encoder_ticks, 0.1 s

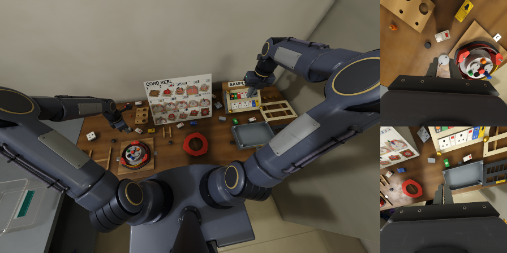R joints 16 15 1 89 -21 71 1, 439 -380 1116, 0 0 -100, -17 -98 0, 3. L joints 19 37 7 102 -37 42 -47, 461 307 917, 1 0 -100, -88 -48 -1, 27. Torso joints 591. Base. Camera 39 -11 1588, 49 -8 -87, -16 -99 0
2231,2221,2065,3066,1811,2859,2063,3,2266,2471,2125,3206,1632,2521,1509,27,591,0,0,2048

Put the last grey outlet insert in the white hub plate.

2231,2221,2065,3066,1811,2858,2063,7,2285,2401,2104,3320,1614,2469,1520,23,591,0,0,2048
